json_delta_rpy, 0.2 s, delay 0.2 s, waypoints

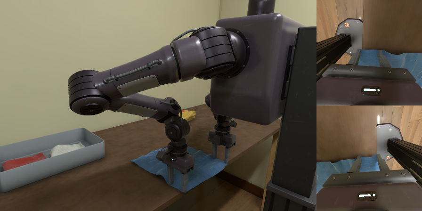R 200 -144 815, -4 2 -100, -100 1 4, 47. L 209 146 815, -4 -2 -100, 100 -2 -4, 52. Base. Camera -199 659 1271, 69 -68 -25, -70 -71 2

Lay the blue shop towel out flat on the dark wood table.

{"right": {"position": {"x": -3.8, "y": 0.1, "z": -2.1}, "rotation": {"roll": -0.1, "pitch": 0.7, "yaw": 0.0}}, "left": {"position": {"x": -3.6, "y": -0.1, "z": -1.9}, "rotation": {"roll": 0.1, "pitch": 0.5, "yaw": 0.2}}, "base": {"forward": 0.0, "left": 0.1, "turn_left": 0.0}}
